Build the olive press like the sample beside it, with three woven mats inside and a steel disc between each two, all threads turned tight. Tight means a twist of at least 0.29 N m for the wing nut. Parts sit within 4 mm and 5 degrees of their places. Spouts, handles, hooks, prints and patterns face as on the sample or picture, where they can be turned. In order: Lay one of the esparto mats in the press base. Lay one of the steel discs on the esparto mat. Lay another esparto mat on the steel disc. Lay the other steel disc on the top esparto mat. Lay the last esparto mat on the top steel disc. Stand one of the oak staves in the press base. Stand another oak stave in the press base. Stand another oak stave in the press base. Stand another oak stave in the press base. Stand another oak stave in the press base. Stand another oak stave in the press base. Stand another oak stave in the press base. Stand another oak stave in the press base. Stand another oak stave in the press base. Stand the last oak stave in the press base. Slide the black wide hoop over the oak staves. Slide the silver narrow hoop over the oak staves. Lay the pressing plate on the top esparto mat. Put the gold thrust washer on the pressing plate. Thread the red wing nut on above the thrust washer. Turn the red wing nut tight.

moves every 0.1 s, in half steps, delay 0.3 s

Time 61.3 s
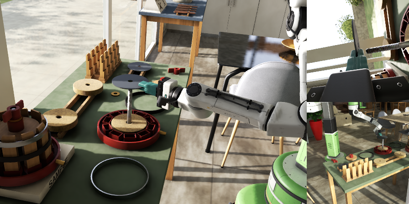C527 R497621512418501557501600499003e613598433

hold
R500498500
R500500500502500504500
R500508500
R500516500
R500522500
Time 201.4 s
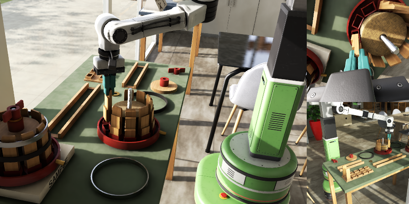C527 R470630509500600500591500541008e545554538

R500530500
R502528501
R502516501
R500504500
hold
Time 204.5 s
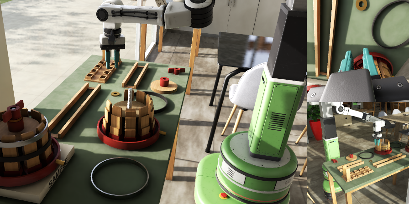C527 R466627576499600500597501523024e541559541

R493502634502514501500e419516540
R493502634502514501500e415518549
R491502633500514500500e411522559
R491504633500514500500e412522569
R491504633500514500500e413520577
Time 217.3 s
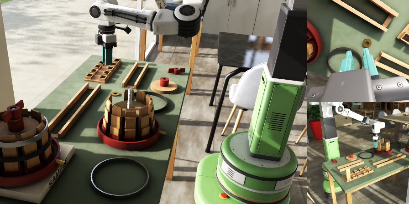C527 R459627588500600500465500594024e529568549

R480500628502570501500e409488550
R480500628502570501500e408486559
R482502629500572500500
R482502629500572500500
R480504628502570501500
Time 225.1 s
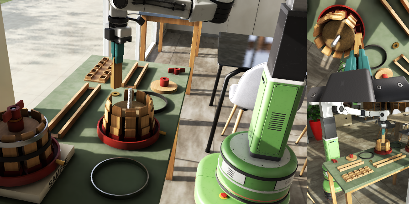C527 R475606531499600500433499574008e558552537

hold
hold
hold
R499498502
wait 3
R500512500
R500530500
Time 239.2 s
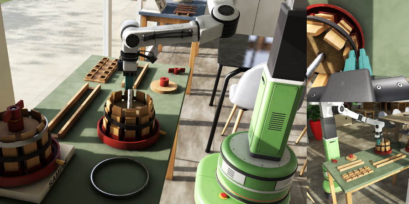C527 R486636541500600500489500599010e569564542

R541470518e542480499
R524484511
hold
hold
hold
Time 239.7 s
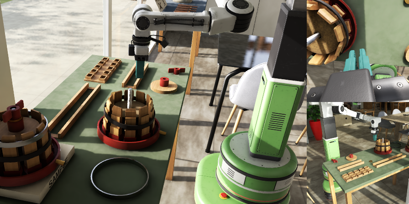C527 R497625547499600500489500599010e579559542

hold
R499500497500492500540
R499502494500484500540
R497506491500470500540
R494508487500454500540
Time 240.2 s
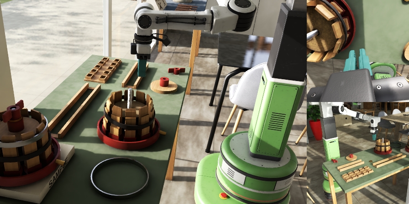C527 R497624547500600500487500599010e580559542

R492510483500442500540
R490512482500436500540
R490512482500432500540
R490514482500432500540e490520508
R492514480500432500540
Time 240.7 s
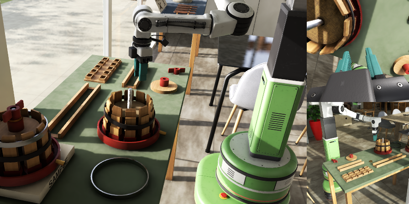C527 R496627544500600500447500585044e578565544

R490512482500432500532
R491512485500438500500
R494512487500448500500
R497508491498462499500
R497504493498476499500
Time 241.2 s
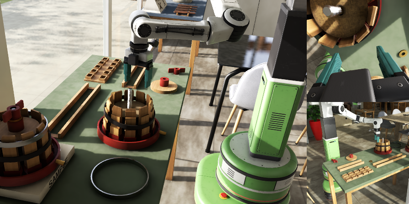C527 R493630539500600500408500540089e576571547

R498502496500488500500
hold
hold
R500506500
R500516500
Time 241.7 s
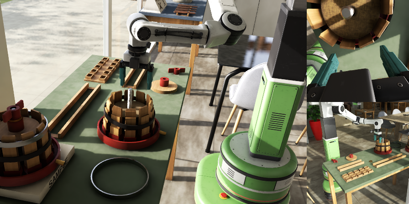C527 R493632537500600500402500520094e574574548

R500530500
R502538501e500510507
R502534501
R500522500
R500510500
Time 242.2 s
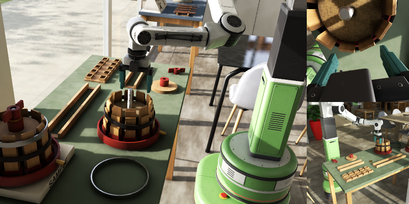C527 R493637537500600500402500520094e574576549

hold
R500500500
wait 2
R500502500
R500506500
R500508500
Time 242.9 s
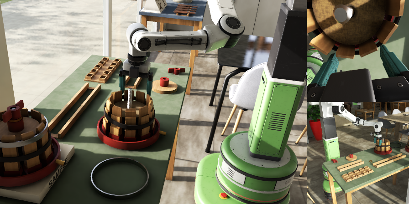C527 R492640537500600500402500520094e574577550

R502510501
R501510503
R501510503
R501514503
R502516501
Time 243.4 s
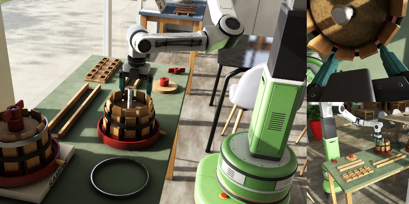C527 R492642537500600500402500520094e574577550

R504518501
R503516499
R503516499499500497500
R503516499
R504516501
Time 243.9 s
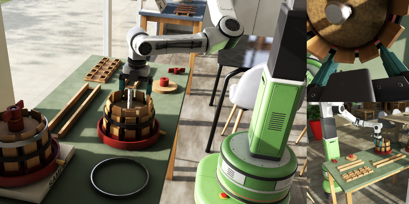C527 R492645538499600501402498521094e574579551

R502518504
R503518502
R502516501
R502516501
R502514501
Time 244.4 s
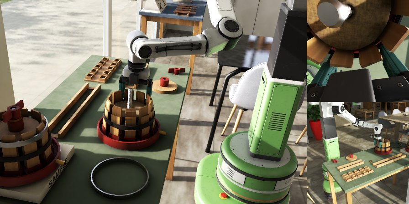C527 R492648538499600500402499521094e574580552

R502514501
hold
hold
R502500501
R502488501
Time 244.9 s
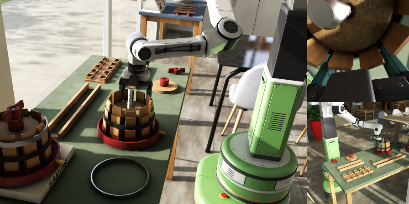C527 R492649538500600500402500521094e573580552

R500464500
R500442500e505474482
R500434500e504468479
R500436500
R499450502
R500468500
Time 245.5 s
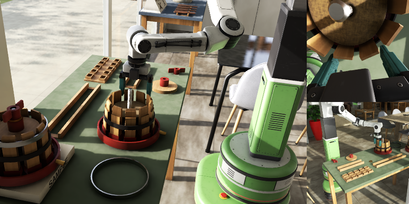C527 R493639538500600500402500521094e575576550

hold
R500496500
hold
hold
R491494506500500500460
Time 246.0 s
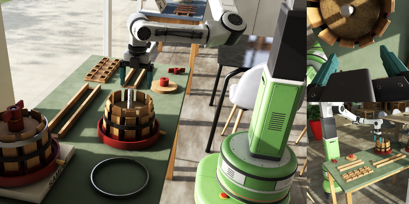C527 R492632538500600500402500521094e575573548

R476488515500500500460
R452480529500500500460
R432472541
R414466554500500500460e413486486
R404464561500500500460e401484490
R399466565500500500460e394484497
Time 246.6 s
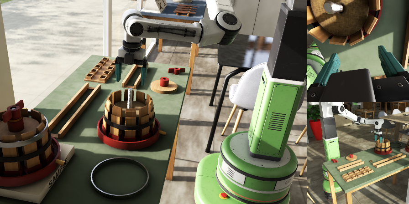C527 R483628543500600500402500521078e566573546

R399470565499500502462e393486506
R407476558e400484510
R418480551
R440486537
R463492523
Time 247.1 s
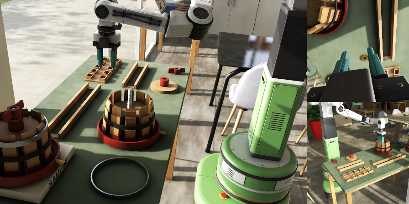C527 R458620559500600500402500521033e539569546

R485496509
hold
R500500500500500500500
R500500500
hold
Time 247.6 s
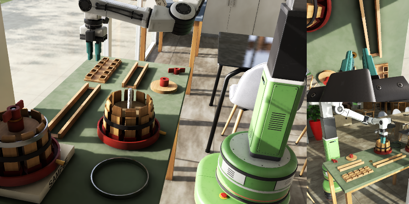C527 R449618565500600500402500521022e530567548

B499501501
B497506507
B493512514
B488518522
B485523528
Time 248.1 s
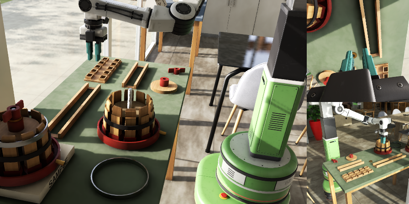C527 R449618563500600500402500520022e530567546

B482528533
B480532538
B478534542
B476535543
B476535543
